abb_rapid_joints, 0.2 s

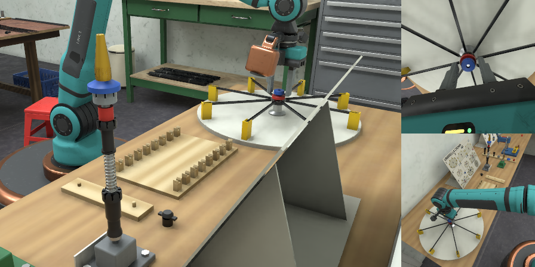R joints -24 12 98 0 70 100, 701 288 73, 0 0 -100, 97 25 -1, 42. Camera 1351 -613 403, -67 63 -39, 68 73 2
MoveAbsJ [-24.2,12.1,97.8,-0.1,70.2,99.5], vmax, fine, tool0;
g_MoveTo 42.2;

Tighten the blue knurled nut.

MoveAbsJ [-24.3,12.0,97.9,-0.4,69.9,67.0], vmax, fine, tool0;
